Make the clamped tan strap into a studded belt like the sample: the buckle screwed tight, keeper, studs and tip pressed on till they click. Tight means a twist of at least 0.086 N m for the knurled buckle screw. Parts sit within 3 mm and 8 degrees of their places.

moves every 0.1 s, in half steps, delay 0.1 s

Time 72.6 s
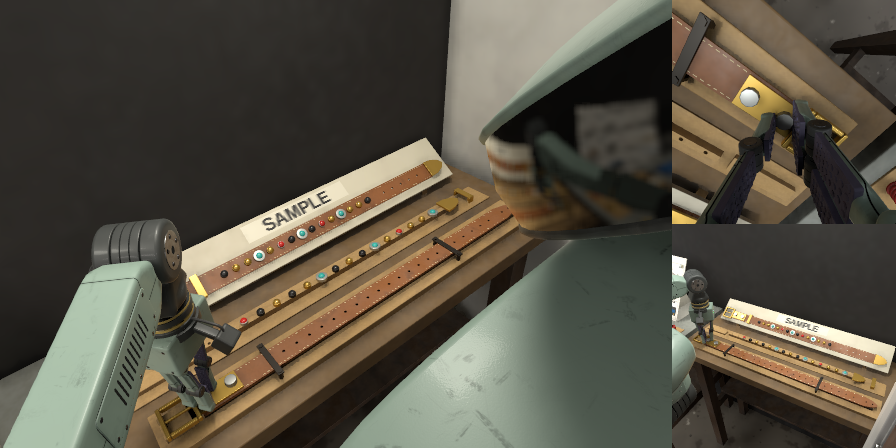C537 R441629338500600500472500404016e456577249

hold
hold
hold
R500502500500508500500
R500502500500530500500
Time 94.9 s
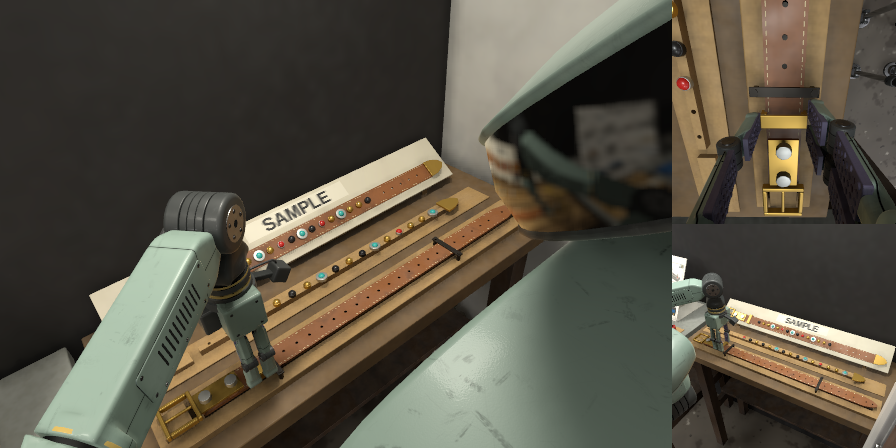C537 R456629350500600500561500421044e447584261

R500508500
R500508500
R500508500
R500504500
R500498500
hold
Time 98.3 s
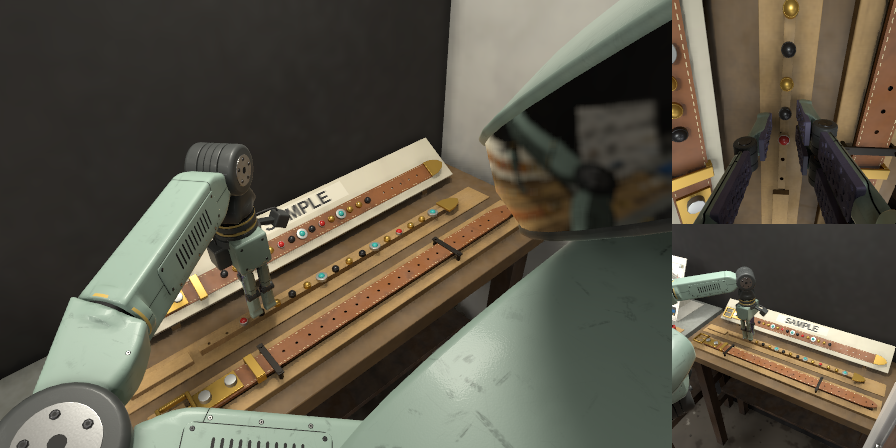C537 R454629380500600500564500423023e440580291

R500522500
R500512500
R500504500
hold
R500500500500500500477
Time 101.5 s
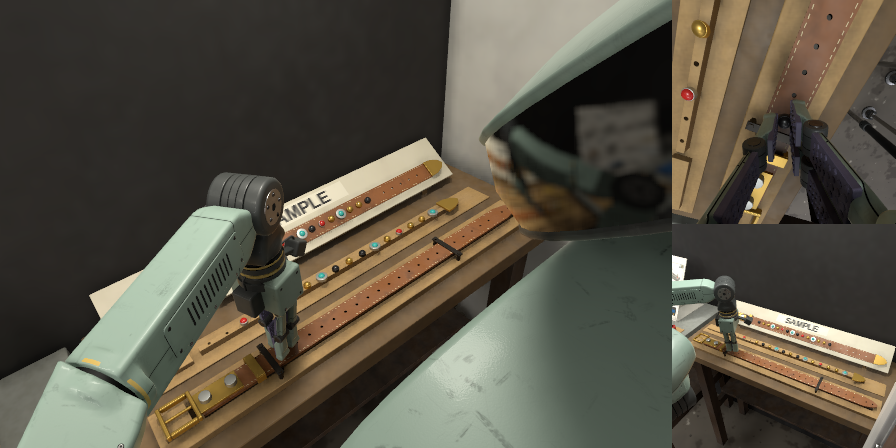C537 R466629357500600500586500449011e446576270

R500510500
R500510500
R500510500
hold
R500502500
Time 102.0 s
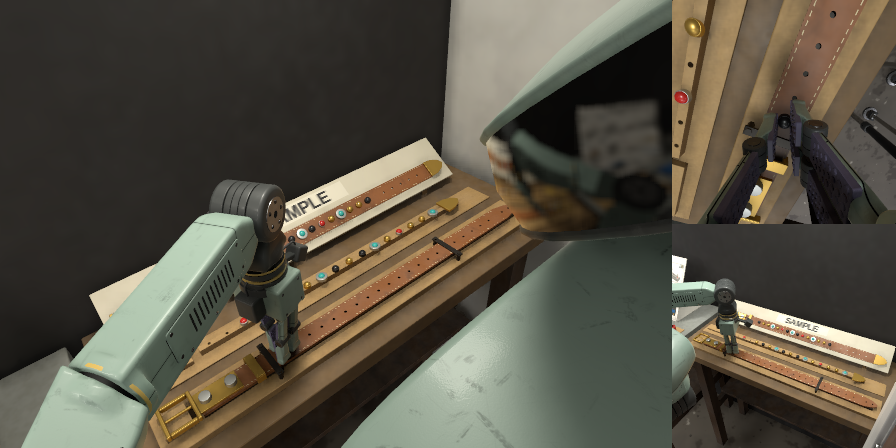C537 R466631357500600500586500449011e446577270

R500498500
hold
hold
hold
R500498500500498500515
R500500500500498500508
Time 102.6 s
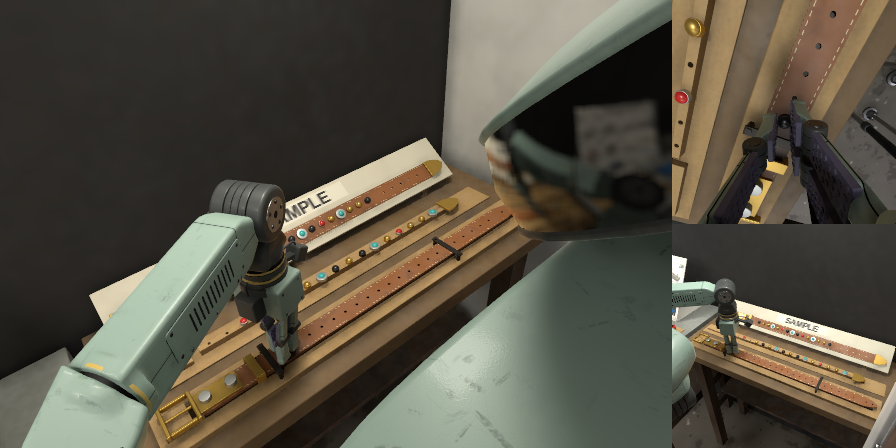C537 R466631357500600500586500449011e446576269

hold
hold
hold
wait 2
R500488500
R500476503500502500504
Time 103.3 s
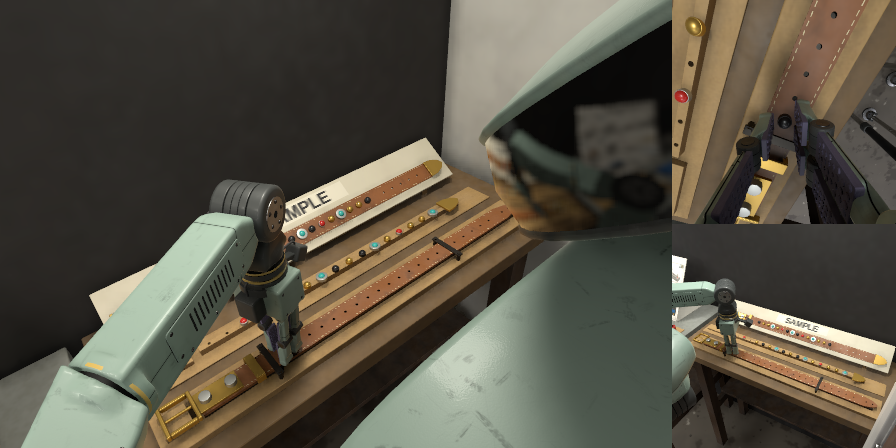C537 R466631357500600500587500450019e446576269

R496470520500508500500
R491472542500514500500
R483480572500522500500
R479492593500528500500
R480504598500532500500
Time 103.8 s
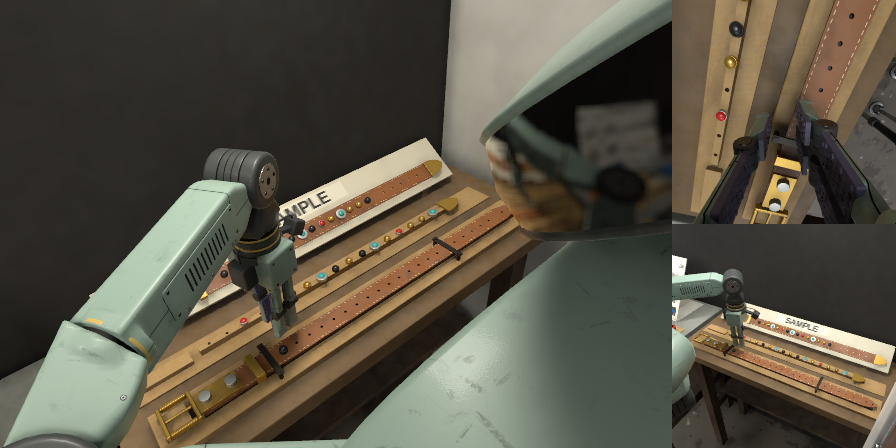C537 R464624368500600500580500440023e444574278

R482514589500532500500
R487520559502526501500
R493522533502518501500
R497516510502510501500
hold
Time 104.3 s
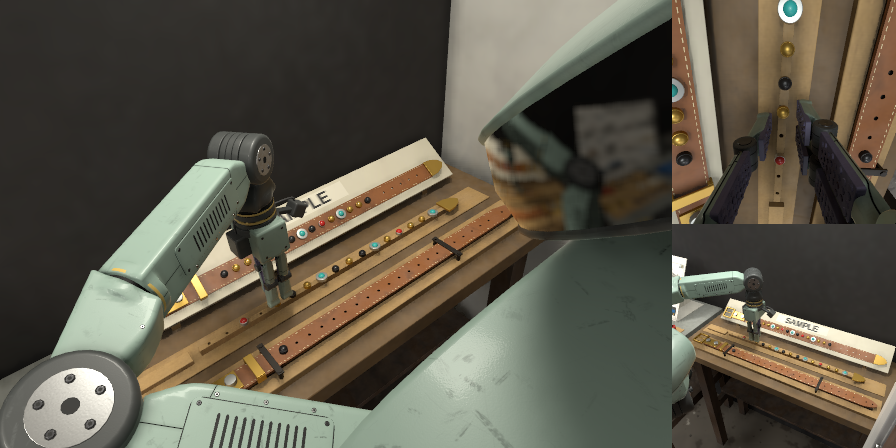C537 R460628384500600499565499424023e441577297

hold
hold
R500510500
R500520500
R500524500
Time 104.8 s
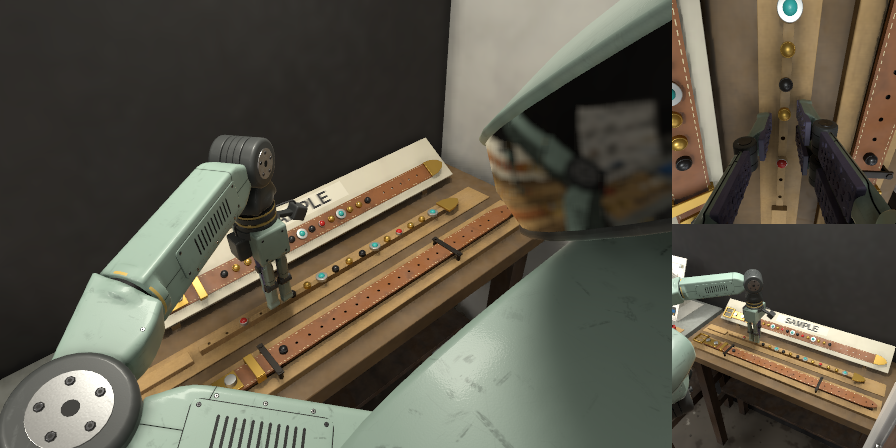C537 R460630384500600500564500423023e440578297

R500522500
R500514500
hold
hold
R500500500500500500477
hold
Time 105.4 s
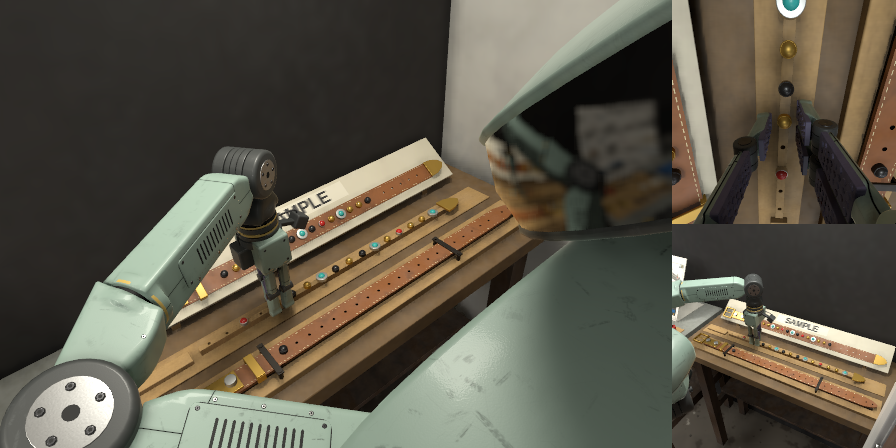C537 R460634384500600500564500423023e440580297

hold
hold
hold
hold
hold
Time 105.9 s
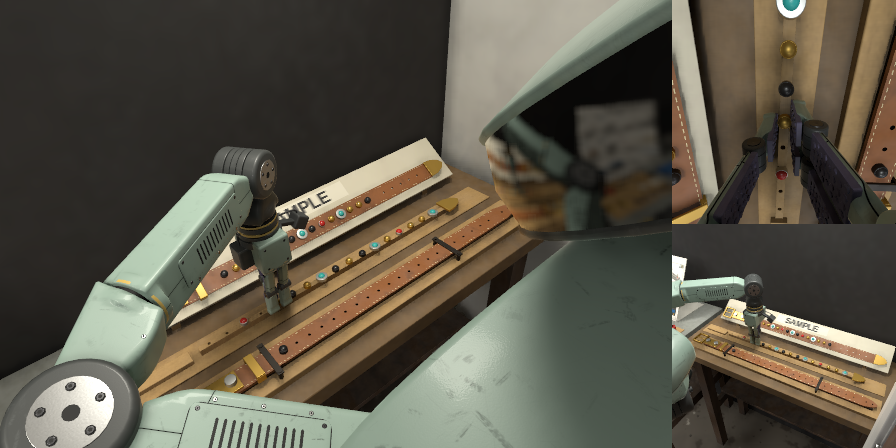C537 R460634384500600500564500423012e440580297

hold
hold
hold
R500488500
R501474498
R507458485500498500500
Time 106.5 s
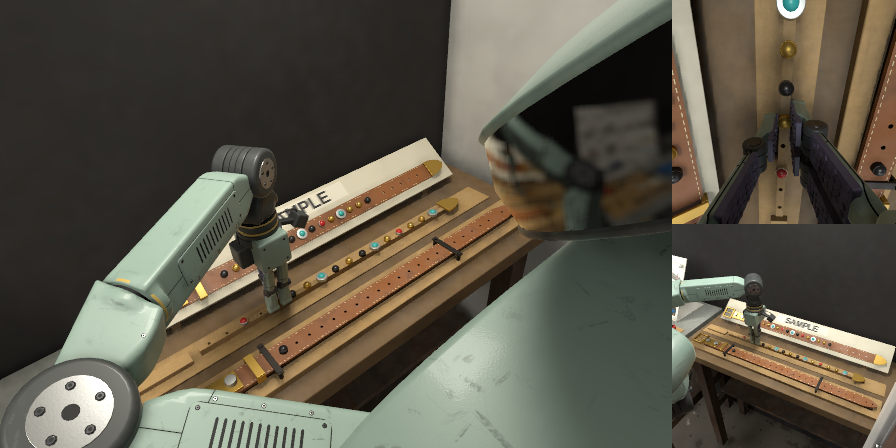C537 R460632384500600500564500423011e440580297

R514454468500494500500
R528464440500492500500
R537482419500490500500
R541500411498488499500
R536512420498488499500
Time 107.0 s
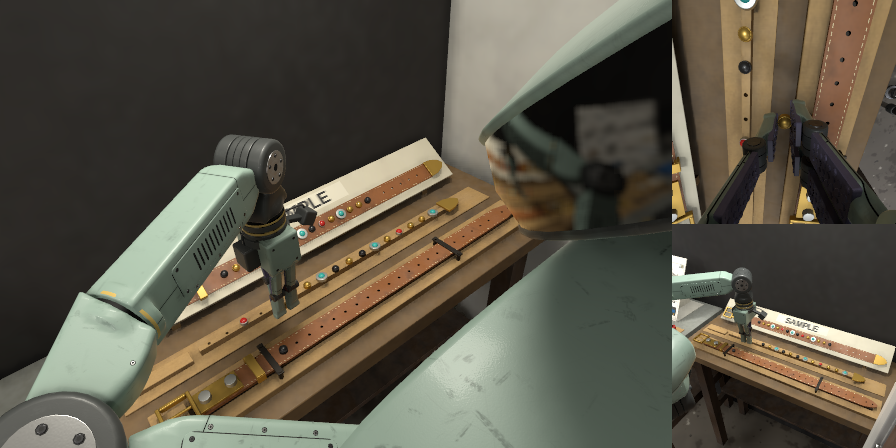C537 R467624371499600501569501427011e442575286

R524520447498490499500
R513522472498492499500
R506516490
hold
hold
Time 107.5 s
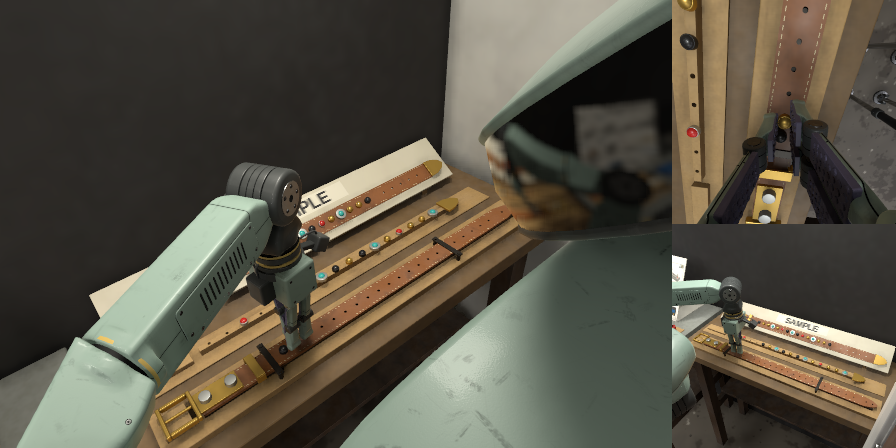C537 R471628361500600500573500432011e444576275

hold
R500506500
R500510500
R500512500
R500510500
R500510500
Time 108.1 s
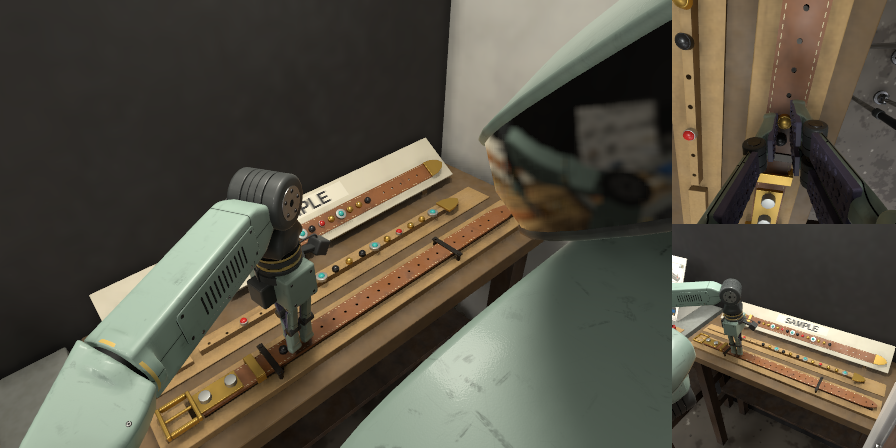C537 R471630361500600500573500432011e444577275

R500510500
R500510500
hold
R500502500
R500498500
hold
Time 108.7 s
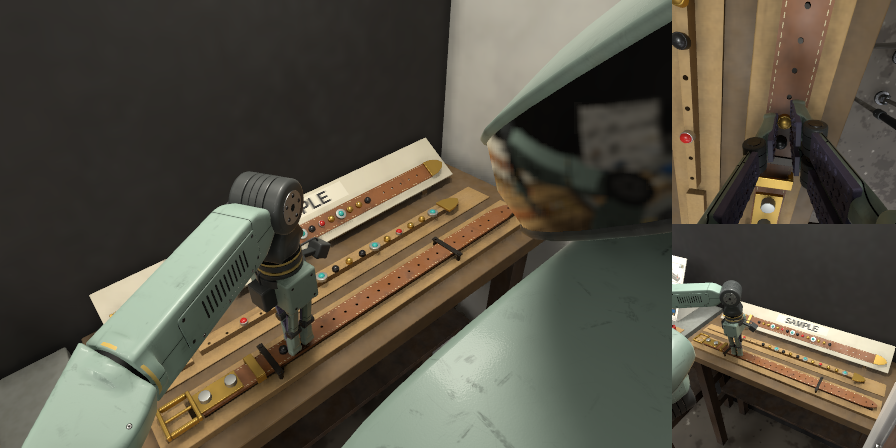C537 R471631361500600500573501432011e444578275

R500496500
hold
hold
R500498500500500500514
R500500500500500500508
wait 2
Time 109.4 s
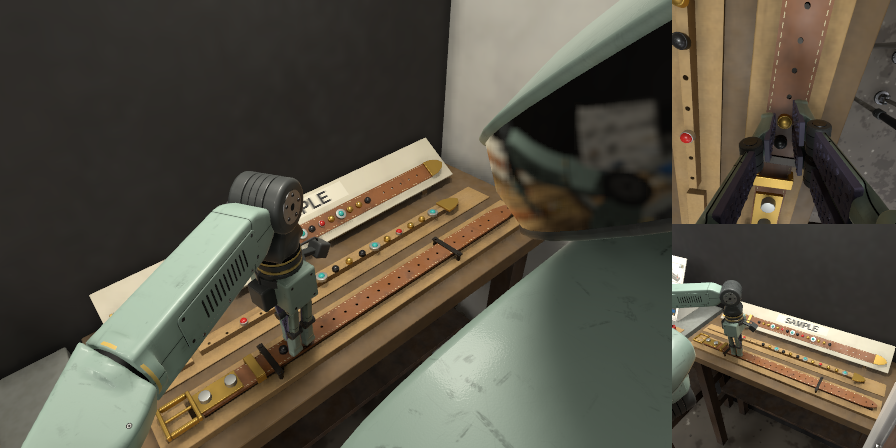C537 R471631361500600500573500432019e444578275

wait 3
R500490500
R500478503500500500504
R501470514500504500500
R503470531500508500500
R504478561500514500500
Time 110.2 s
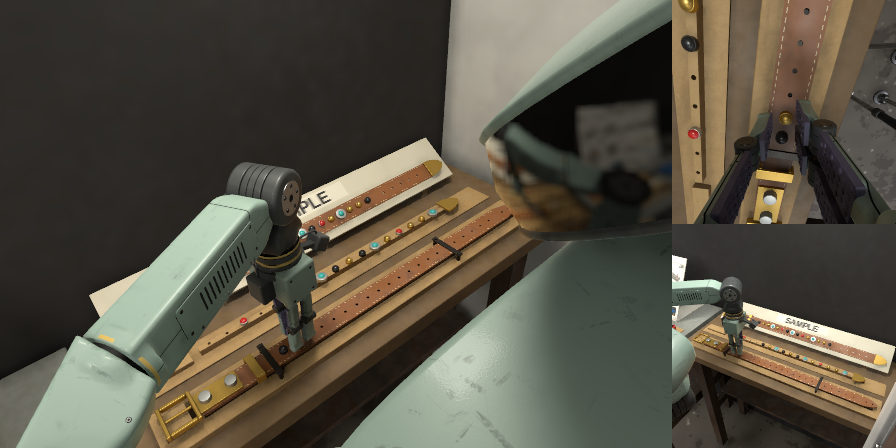C537 R471627362500600500573500431023e444576276

R506488583500520500500
R506496595500522500500
R505500599500522500500
R505508590502520501500
R505516578502520501500
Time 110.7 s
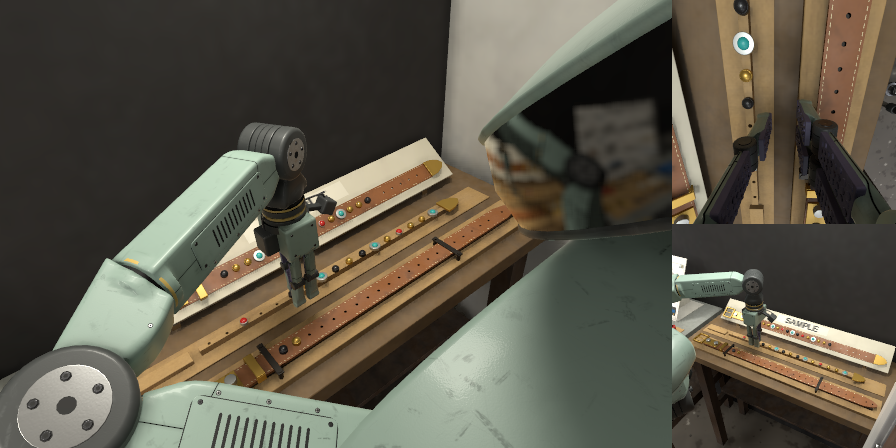C537 R472624382500600499561499421023e442574298

R503522549502516501500
R502522523502512501500
R501514508
hold
R500500500501502498500
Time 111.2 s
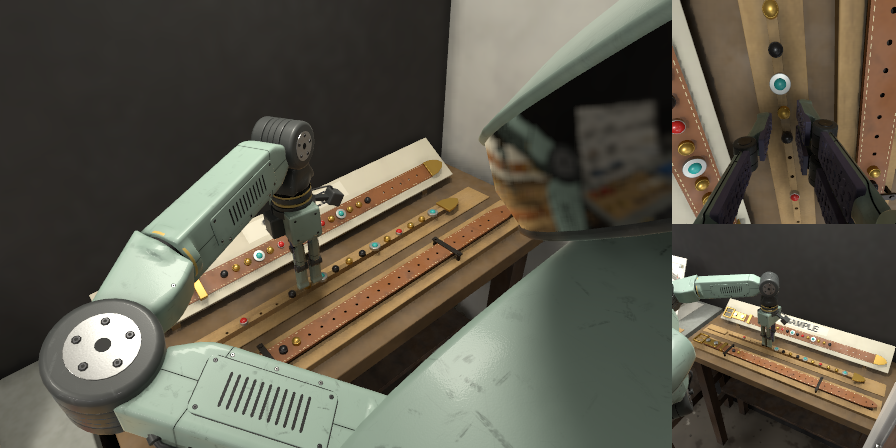C537 R473629394500600500550500413023e442577310

hold
R500500500500500500500
R500502500
R500512500
R498520499
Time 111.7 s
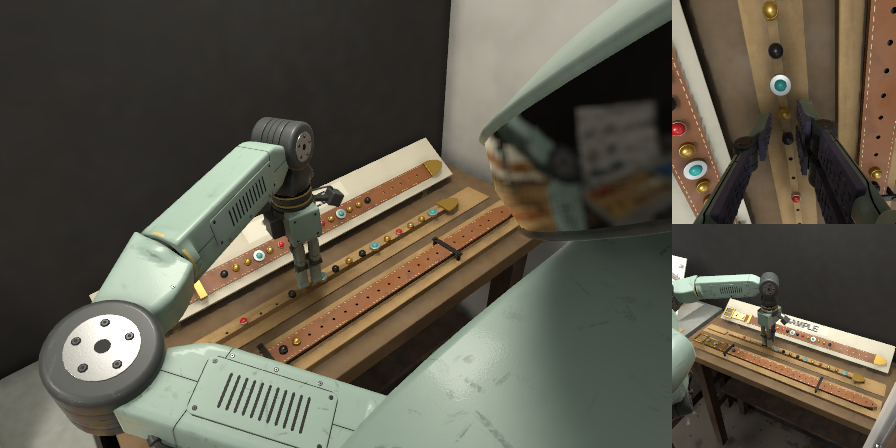C537 R473629394500600500550500413023e442577310

R500524500
R500520500
R500514500
hold
hold
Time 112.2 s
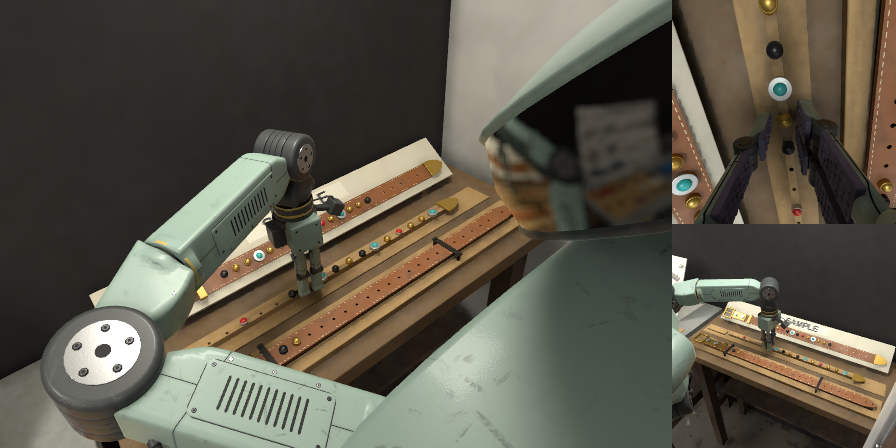C537 R473634394500600500550500413023e441579310

R500498500500500500477
hold
hold
hold
hold
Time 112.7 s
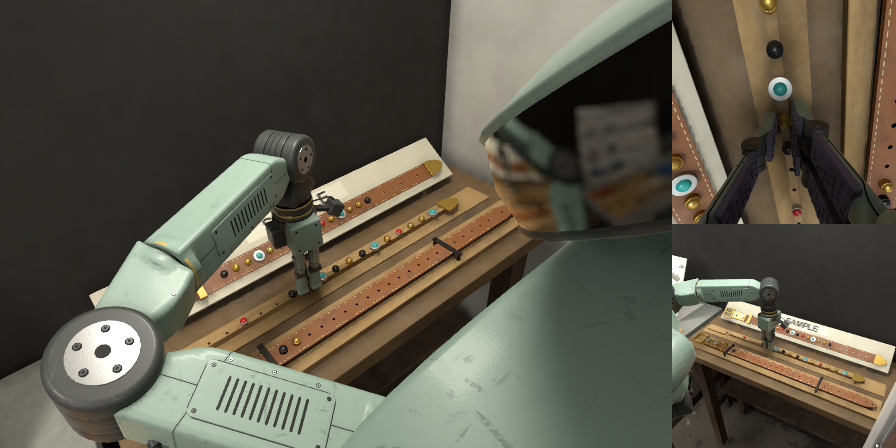C537 R473633394500600500550500413013e441579310

hold
hold
hold
hold
hold
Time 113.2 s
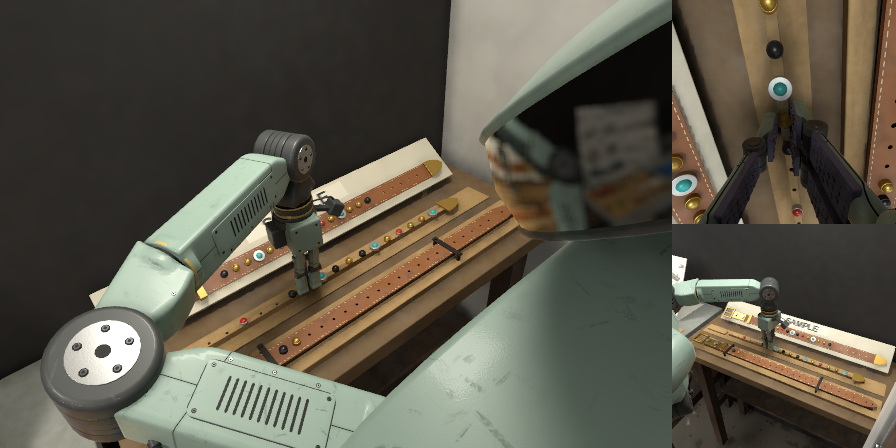C537 R473633394500600500550500413011e441579310

R500492500
R501480498
R501464490500496500500
R501456477500490500500
R503460453500486500500
R507474430500482500500
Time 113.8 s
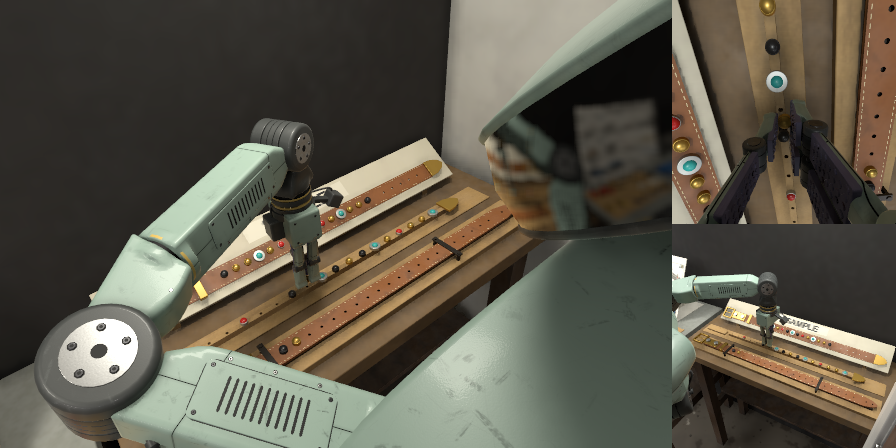C537 R473627392500600500552500415011e442576308

R508488413500478500500
R509498406498478499500
R508508413498478499500
R507516430498480499500
R505520454498484499500
